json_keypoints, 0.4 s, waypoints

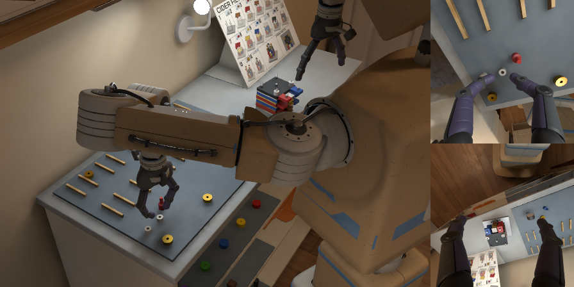R 387 -133 267, 0 0 -100, 0 100 0, 126, tips 0 -74 146, 0 74 147. L 351 377 49, 0 0 -100, 18 -98 0, 26, tips 0 22 146, 0 -21 147. Base. Camera -390 674 871, 67 -41 -62, -53 -85 0
{"right": {"points": [387.2, -132.7, 386.8, 386.9, -206.0, 267.0, 386.9, -59.9, 266.7], "thumb": [0.0, -74.4, 146.1], "index": [0.0, 73.7, 146.7]}, "left": {"points": [351.4, 377.0, 168.8, 355.1, 354.5, 48.8, 347.1, 399.7, 48.8], "thumb": [0.0, 21.7, 145.7], "index": [0.0, -20.8, 146.5]}, "base": [0.0, 0.0, 0.000]}

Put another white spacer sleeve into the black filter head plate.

{"right": {"points": [386.8, -132.4, 387.2, 386.5, -205.8, 267.4, 386.6, -59.7, 267.0]}, "left": {"points": [350.5, 377.4, 142.2, 355.0, 354.7, 22.2, 347.0, 399.9, 22.2], "thumb": [0.0, 21.5, 145.7], "index": [0.0, -20.9, 146.5]}}
